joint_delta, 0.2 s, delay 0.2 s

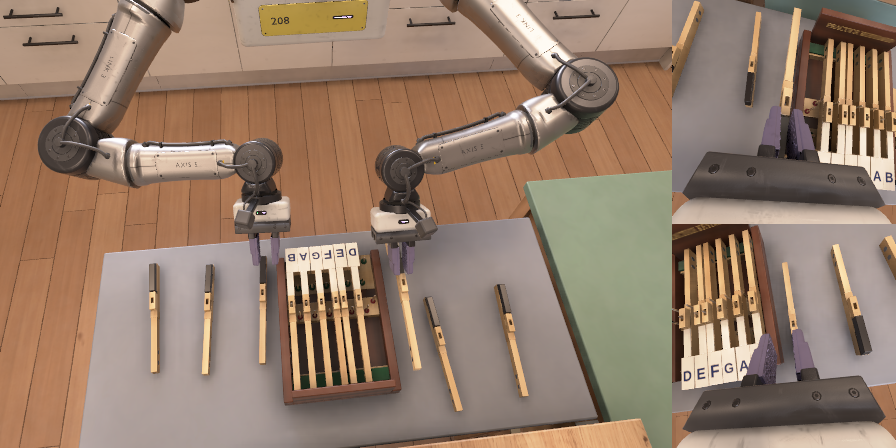R joints 58 38 -77 124 18 -91 -98, 511 -132 89, 73 -4 -68, -6 -100 -1, 23. L joints 80 35 -98 115 29 -78 -89, 563 105 105, 73 -1 -68, -1 -100 0, 12. Torso joints 281. Camera 867 -72 871, -46 8 -88, 12 99 3

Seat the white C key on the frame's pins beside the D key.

R485519493498486524502500 L494427507456502474513488
